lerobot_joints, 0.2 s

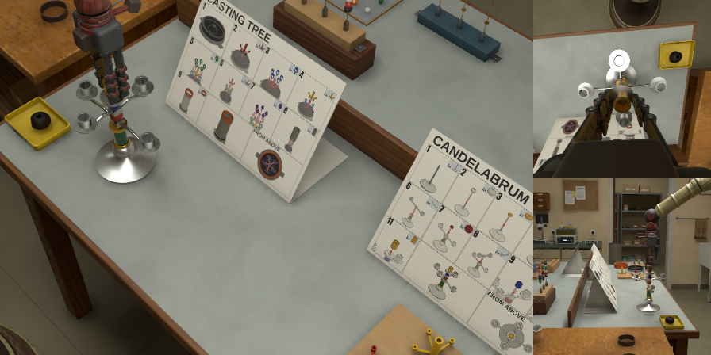R joints 8 12 27 86 0 55 164, 615 -81 243, 1 0 -100, -12 99 0, 40. Torso joints 245. Camera 201 -1184 1382, 37 50 -78, 81 -58 1
{"j1.pos": 8.1, "j2.pos": 12.0, "j3.pos": 26.8, "j4.pos": 85.6, "j5.pos": 0.5, "j6.pos": 55.0, "j7.pos": 164.5, "grip.pos": 30, "t1.pos": 244.9}

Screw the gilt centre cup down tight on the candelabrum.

{"j1.pos": 8.2, "j2.pos": 12.1, "j3.pos": 26.7, "j4.pos": 85.5, "j5.pos": 0.5, "j6.pos": 55.3, "j7.pos": 142.4, "grip.pos": 30, "t1.pos": 244.9}
